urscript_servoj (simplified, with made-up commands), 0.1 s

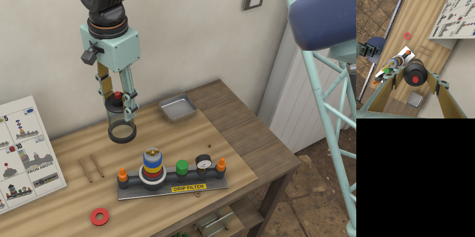R joints -16 30 110 0 42 -91, 691 195 1116, -3 -1 -100, 95 30 -4, 74. Torso joints 220. Base. Camera 42 434 1805, 56 -38 -73, -51 -86 5
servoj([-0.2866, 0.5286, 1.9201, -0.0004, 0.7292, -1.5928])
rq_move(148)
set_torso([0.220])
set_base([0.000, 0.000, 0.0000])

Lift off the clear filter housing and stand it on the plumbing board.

servoj([-0.2862, 0.6162, 1.9000, 0.0060, 0.6248, -1.3514])
rq_move(161)
